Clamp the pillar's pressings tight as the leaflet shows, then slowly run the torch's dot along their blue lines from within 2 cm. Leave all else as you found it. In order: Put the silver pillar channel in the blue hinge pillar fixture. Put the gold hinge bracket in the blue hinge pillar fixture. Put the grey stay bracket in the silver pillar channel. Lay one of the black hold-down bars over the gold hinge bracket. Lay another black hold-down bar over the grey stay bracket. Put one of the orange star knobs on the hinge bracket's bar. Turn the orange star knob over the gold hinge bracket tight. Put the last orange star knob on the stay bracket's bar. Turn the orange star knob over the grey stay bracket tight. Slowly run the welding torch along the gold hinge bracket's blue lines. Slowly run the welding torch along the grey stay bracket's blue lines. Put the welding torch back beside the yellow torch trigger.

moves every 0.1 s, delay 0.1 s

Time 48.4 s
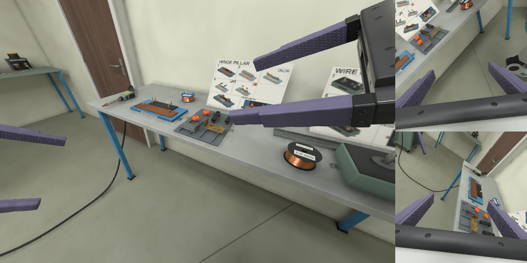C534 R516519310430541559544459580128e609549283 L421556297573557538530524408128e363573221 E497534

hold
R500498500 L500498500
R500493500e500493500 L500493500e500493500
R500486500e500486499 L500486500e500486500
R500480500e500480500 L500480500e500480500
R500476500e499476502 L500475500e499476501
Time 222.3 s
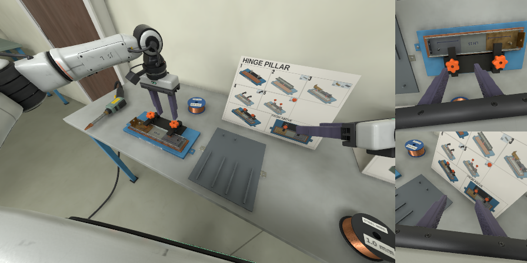C548 R580575319489570571599500515068e625565220 L464594356502600504409500541062e401535308 E512548

R447507510502492501500 L462498518504460491500
R447508507502492501500 L462499517504459491500
R446507505502493501500 L463499517504459490500
R446507501502493501500 L463499517503460489500
R446507498502493501500 L462500518502460489500
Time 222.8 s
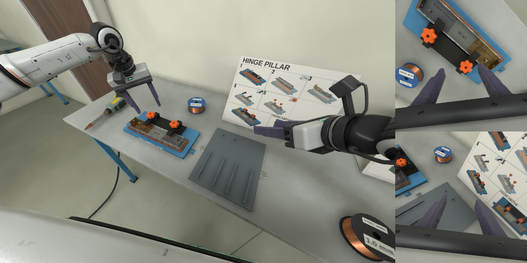C548 R550580325478567571596501529068e614578242 L443592365511598517408516465078e384537298 E512548

R447507495502493501500 L461499518502460488500e482501482
R447506493502493501500 L461499518502460487500e483501482
R447506491502493501500 L461499517502461485500e485501483
R448507490502493502500 L461500517501462484500
R448506489502493502500 L462499517500462483500
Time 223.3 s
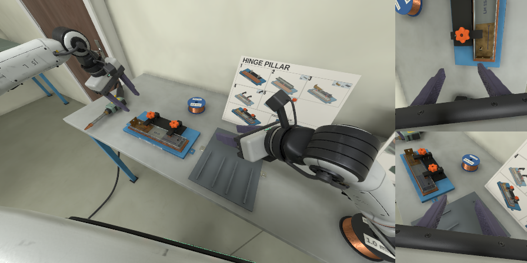C548 R517584322467564570590501543068e597586257 L419591376516593532473536411078e375538288 E512548

R448506487502494501500 L463499517501463482500
R452506482502494501500 L462499517501463481500
R458507477502493501500 L462500517501463481500
R471505477502494501500 L462502518501463480500
R484503480501496501500 L461507517500464480500
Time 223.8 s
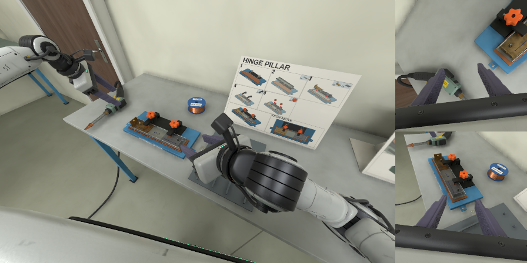C548 R492587314458560568585500552068e579592264 L400591385520587544544533416078e370540282 E512548

R493502488 L464517516500467480500
L468525515501472482500
L476525511501479486500
L485519507500487491500
L493509503500494496500
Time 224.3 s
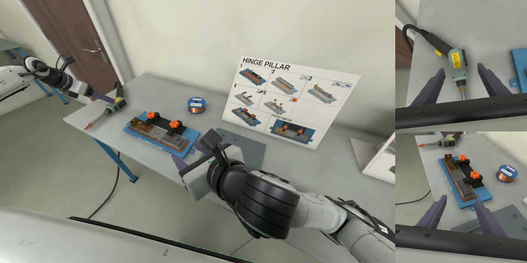C548 R485588308454559567582500557068e577593264 L380601394520580557593503463078e370544280 E512548

hold
hold
hold
L503508507
L506514514500501500500
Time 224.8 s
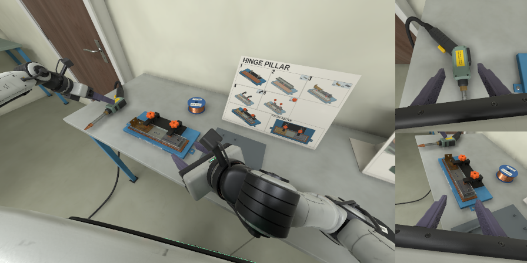C548 R485588308454559566582500557068e577593264 L378603395520579558595500468078e370545281 E512548

L507515514
L505513511
L503513510
L503513510
L503513510
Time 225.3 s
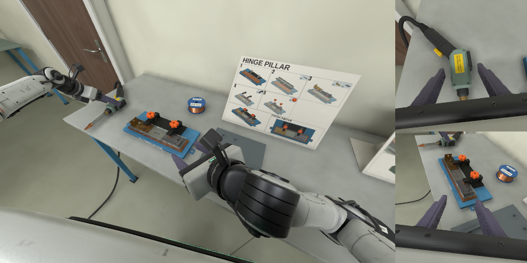C548 R485588308454559567582500557068e577593264 L380610401520579558594500467078e376549289 E512548

L503513510
L503512509
L503511508
L502507505
hold
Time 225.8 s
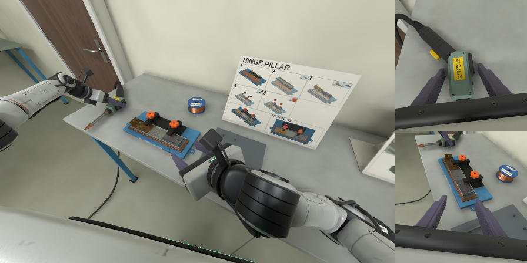C548 R485588308454559566582500557068e577593264 L382618407521579558594500467078e383553295 E512548

hold
L499500500500501501460
L500500500500501501460
L501500500500500500460
hold
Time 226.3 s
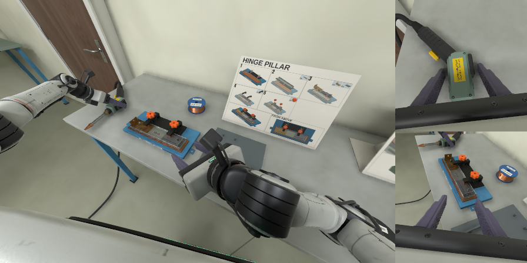C548 R485588308454559566582500557068e577593264 L382618407520579558594501466078e384553296 E512548

L499500500500500500460
L499500500500500500490
L499500500500500500490
L499500500500500500490
hold
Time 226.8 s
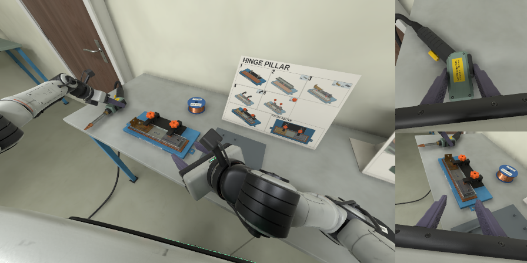C548 R485588308454559566582500557068e577593264 L382618407520579558594500466056e384553296 E512548

hold
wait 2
L500491500
L500481500
L500471502
L501465504
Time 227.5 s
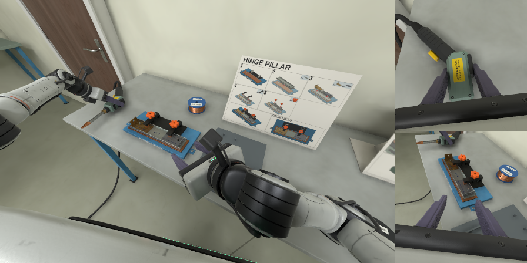C548 R485588308454559566582500557068e577593263 L382615406521581555594498467056e384551295 E512548

L500464502
L500467501
L500473501
L501480501
L500488502
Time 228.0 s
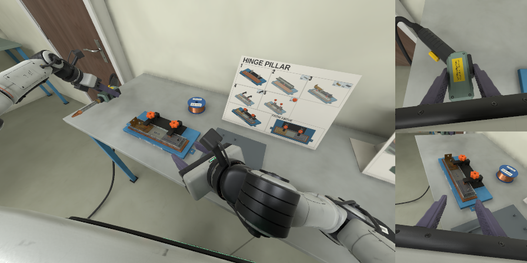C548 R485588308454559566582500557068e577593263 L383600407521580556594498467056e382545295 E512548

hold
hold
L500498501
L500496500504500502500
L499495501505501502500
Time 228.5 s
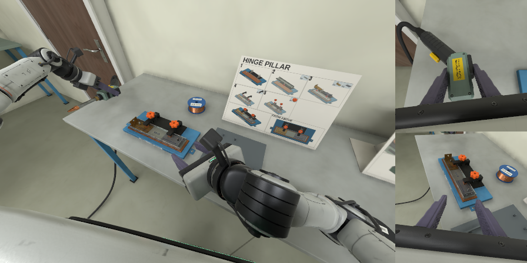C548 R485588308454559566582500557068e577593263 L383599407521580556594498467056e382544295 E512548

L498495500
hold
L500496501504500502500
hold
hold
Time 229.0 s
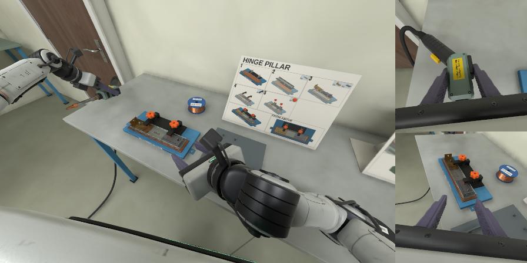C548 R485588308454559566582500557068e577593263 L383598407520579558594501467056e380545293 E512548

hold
hold
hold
hold
Re500500501 L506487496506504497500e494496494
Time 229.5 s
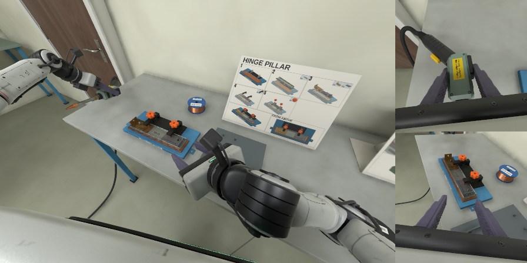C548 R485588308454559566582500557068e577593263 L383599407520579558594500467056e380545293 E512548

L514476491509508493500
L520466485512511490500
L525461482513514486500
L526459481513514486500
L531458479514517484500
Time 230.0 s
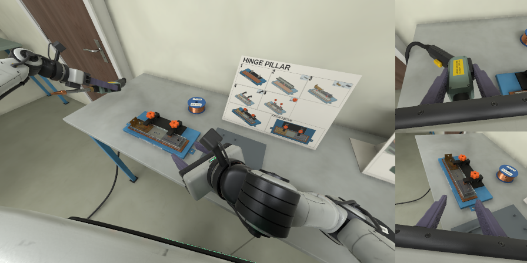C548 R485588308454559566582500557068e577593263 L392585400544564563587489451056e373544284 E512548

L534460477514519483500
L533464476513519484500
L533469474513518484500
L534471473513518483500
L533473472513519483500
